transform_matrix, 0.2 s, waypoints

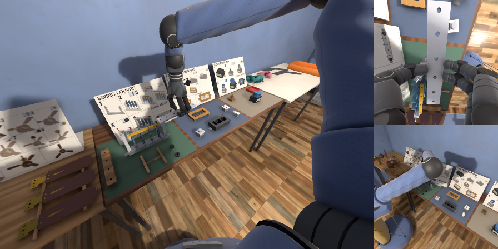R 683 -102 197, 0 -1 -100, -90 -43 0, 30, tips 0 -28 159, 15 24 160, -15 25 160. Base. Camera 138 -24 589, 73 -17 -66, -23 -97 0
matrix: 0.430 -0.903 0.004 0.683 -0.903 -0.430 -0.006 -0.102 0.007 -0.001 -1.000 0.197; gripper: 0.030; thumb: 0.000 -0.028 0.159; index: 0.015 0.024 0.160; middle: -0.015 0.025 0.160
base: 0.000 0.000 0.000

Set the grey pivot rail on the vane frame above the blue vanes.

matrix: 0.399 -0.917 0.001 0.657 -0.917 -0.399 -0.002 -0.002 0.002 0.000 -1.000 0.212; gripper: 0.015; thumb: 0.000 -0.021 0.156; index: 0.015 0.019 0.158; middle: -0.015 0.019 0.158
